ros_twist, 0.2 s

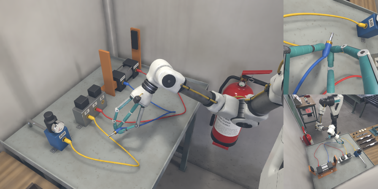R 546 -107 97, 37 57 -73, 89 -44 11, 6, tips 0 -20 197, 3 2 199, -3 2 200. Base. Camera 162 332 763, 39 -65 -65, -87 -50 -2

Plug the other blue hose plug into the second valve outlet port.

twist: {linear: {x: 0.049, y: -0.187, z: 0.008}, angular: {x: 0.14, y: -0.09, z: -1.02}}
gripper: {position: 0.043}
thumb: {thumb_x: 0.000, thumb_y: 0.000, thumb_z: 0.000}
index: {index_x: 0.000, index_y: 0.000, index_z: 0.000}
middle: {middle_x: 0.000, middle_y: 0.000, middle_z: 0.000}
cmd_vel: {linear: {x: 0.000, y: 0.000}, angular: {z: 0.00}}
